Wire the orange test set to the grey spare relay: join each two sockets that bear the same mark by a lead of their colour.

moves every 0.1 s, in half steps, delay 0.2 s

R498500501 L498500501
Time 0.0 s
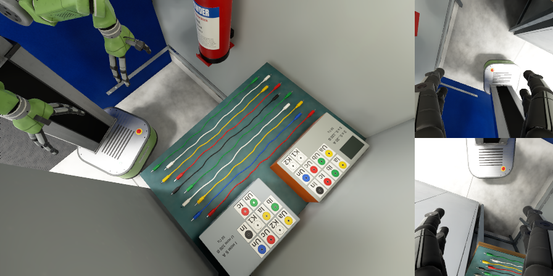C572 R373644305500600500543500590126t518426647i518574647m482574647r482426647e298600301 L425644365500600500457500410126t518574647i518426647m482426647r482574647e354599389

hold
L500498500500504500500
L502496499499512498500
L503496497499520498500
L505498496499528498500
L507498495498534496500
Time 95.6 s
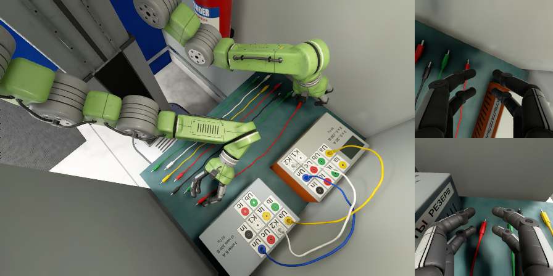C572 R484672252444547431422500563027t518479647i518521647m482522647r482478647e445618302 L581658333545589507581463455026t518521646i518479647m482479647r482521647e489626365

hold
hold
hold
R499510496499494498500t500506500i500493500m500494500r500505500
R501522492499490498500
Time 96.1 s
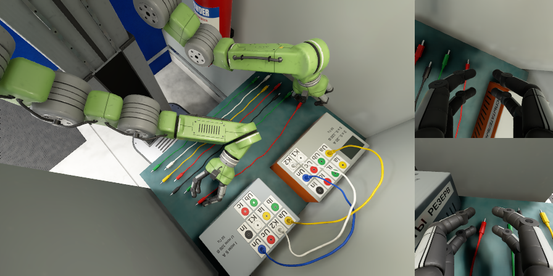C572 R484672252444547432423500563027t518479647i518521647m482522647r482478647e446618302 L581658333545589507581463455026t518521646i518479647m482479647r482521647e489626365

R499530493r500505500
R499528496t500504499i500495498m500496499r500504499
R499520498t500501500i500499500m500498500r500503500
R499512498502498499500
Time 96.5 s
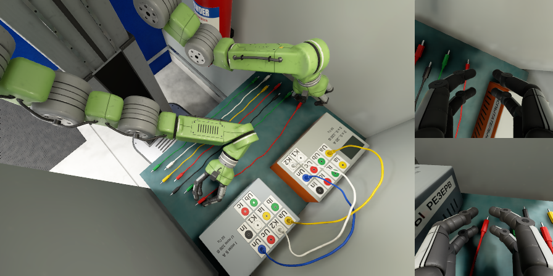C572 R485677250447547429420500560015t518484647i518516647m482517647r482482647e446620302 L581658333545589507581463455026t518521646i518479647m482479647r482521647e489626365

R497506500t500499500i500501500
R496506501t500503500i500497500m500497500r500502500
Rt500506500i500494500m500495500r500505500
Rm500495500
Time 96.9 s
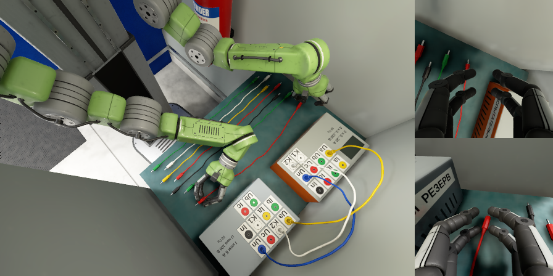C572 R485679250448547429419500559013t518485647i518514647m482515647r482485647e447620301 L581658333545589507581463455026t518521646i518479647m482479647r482521647e489626365

Rt500506500i500494500m500494500r500506500
Rt500506500i500494500m500493500r500506500
R496506498m500492499r500506500
Rt500504498i500494497m500491496r500506497
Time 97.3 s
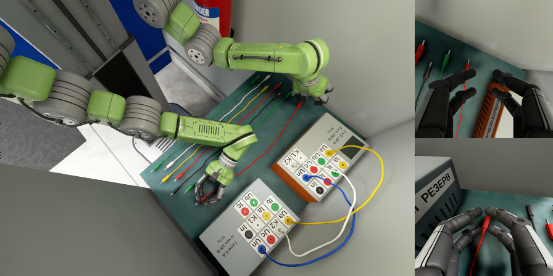C572 R485679250448547429419500559001t518491647i518509647m482514648r482489647e447619301 L581658333545589507581463455026t518521646i518479647m482479647r482521647e489626365

R495506497499500498500t500508495i500487493m500484493r500512494
Rt500503498i500494497m500492496r500505497
Rt500504499m500491497r500505498
R496506501t500518490i500474485m500471485r500525486
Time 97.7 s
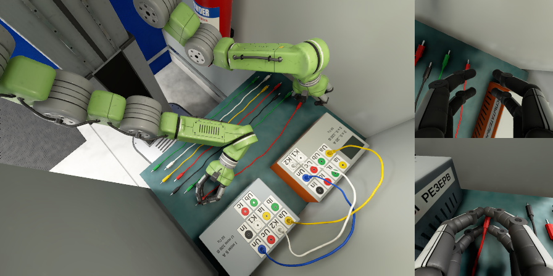C572 R485679250448547429419500559000t518494647i518506647m482513647r482492647e447619301 L581658333545589507581463455026t518521646i518479647m482479647r482521647e489626365

Rt500532478i500457465m500453466r500543467
Rt500538468i500450450m500446451r500550452
Rt500536470i500451452m500450455r500547455
Rt500536470i500451452m500450454r500548454
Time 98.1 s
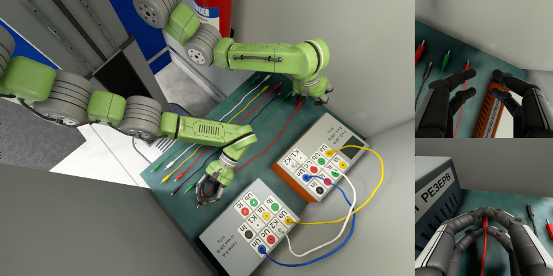C572 R485680250448547429419500559000t518496646i518505646m482510646r482494646e447620302 L581658333545589507581463455026t518521646i518479647m482479647r482521647e489626365

Ri500450451m500449453r500548453
R496498498501502494500
R494488499501502486500
R494474499504502476500m500450453
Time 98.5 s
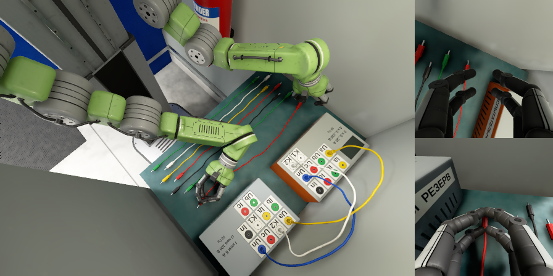C572 R485680250448547429419501559000t518497645i518505646m482509646r482494646e447620302 L581658333545589507581463455026t518521646i518479647m482479647r482521647e489626365

R493466501503502469500
R493462501505504465500
R496464501507506464500
R499468498508508465500
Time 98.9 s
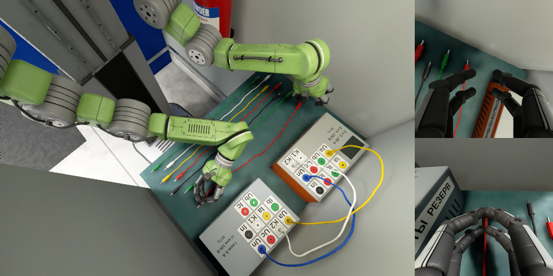C572 R485675250457558431422514560000t518497645i518505646m482509646r482494646e438623302 L581658333545589507581463455026t518521646i518479647m482479647r482521647e489626365

R500470500509508467500
R501472502510510468500 L498502501506506498500
R501474502510512471500 L497506503516512492500
R503476500510512471500 L495510504523516487500
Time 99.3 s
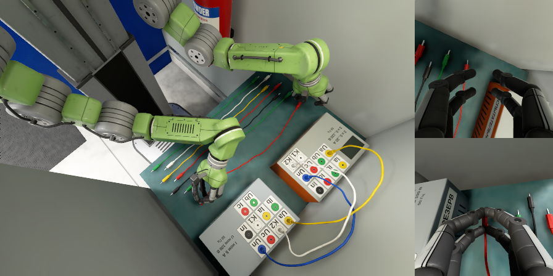C572 R485668251470572437431529566000t518497645i518505646m482509646r482494646e428624302 L581658333545589507581463454026t518521646i518479647m482479647r482521647e489626365

R503476500510514471500 L493512503526518484500
R504478502513516471500 L494514505529518484500
R505480503514518473500 L494514505529516484500
R505480503513520471500 L494516505527514486500
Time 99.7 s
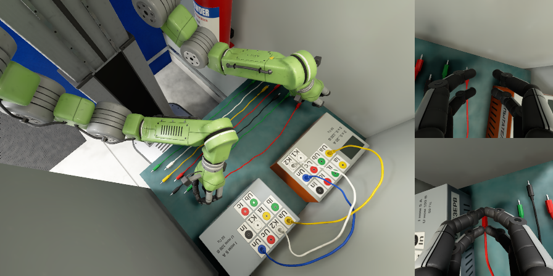C572 R487664251481582446445537575000t518497645i518505646m482509646r482494646e424623301 L581660334554582516571465439026t518521646i518479647m482479647r482521647e485628365

R505482503511520473500 L494518505527510486500
R507484505513522474500 L494518502528508487500
R508486504513524474500 L494516502527508489500
R507488502509520480500 L494518505527506489500
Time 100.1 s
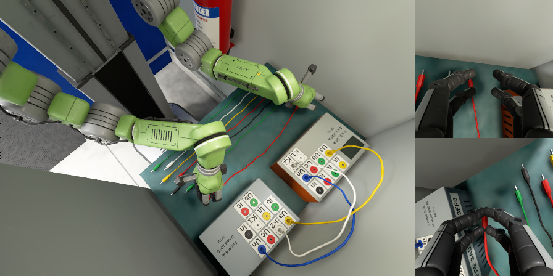C572 R489660252492589456464539585000t518497645i518505646m482509646r482494646e421621300 L581663335564572527562472426026t518521646i518479647m482479647r482521647e481631365

R503494503506512488500 L494522505530506489500
R501498504503506495500 L494526505534504491500
L493528503534504491500
L494524502531504493500
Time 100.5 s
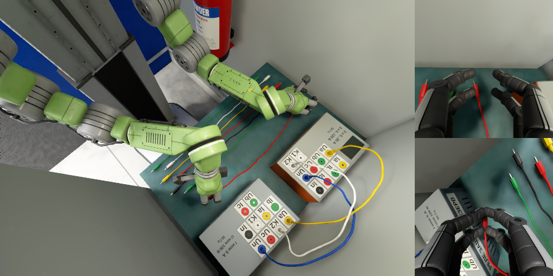C572 R490658253498593462480537591000t518497645i518505646m482509646r482494646e420620299 L580668336571560538556485419026t518521646i518479647m482479647r482521647e478633365

L495518504523502494500
L497510503515500496500
hold
hold
